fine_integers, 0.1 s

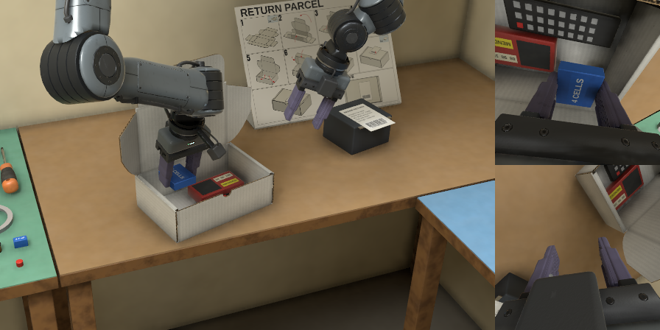R -39 -165 160, 23 29 -93, 51 78 37, 57. L 48 104 85, 26 -2 -97, 9 100 1, 51. Base. Camera -1007 881 917, 63 -58 -53, -67 -74 2
-3905,-16500,16010,8519,28330,5286,5692,4770,10401,8531,1378,28789,-70,5105,0,0,0

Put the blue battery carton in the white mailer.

-3945,-16448,15999,8520,28335,5303,5692,5379,10285,4570,1256,28782,-196,4122,1,-1,0
